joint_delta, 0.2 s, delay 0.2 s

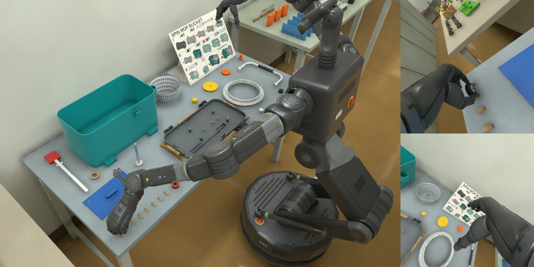R joints 125 22 -80 85 -100 95 -119, 551 -57 1127, 0 0 -100, 100 0 0, 96, tips 15 -12 123, 21 106 124, 4 106 125, -13 107 122, -28 104 102. L joints 100 86 -123 56 68 -49 80, 329 823 733, 0 0 -100, 0 -100 0, 20, tips 15 -21 124, 16 -69 125, 7 -43 69, -9 -40 61, -21 -40 55. Torso joints 194. Base. Camera -301 1102 1848, 47 -53 -71, -75 -66 0

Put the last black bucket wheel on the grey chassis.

R500501500501500500500500 L556540554582426402505485t501488498i501511497m500500496r499499497l500499498
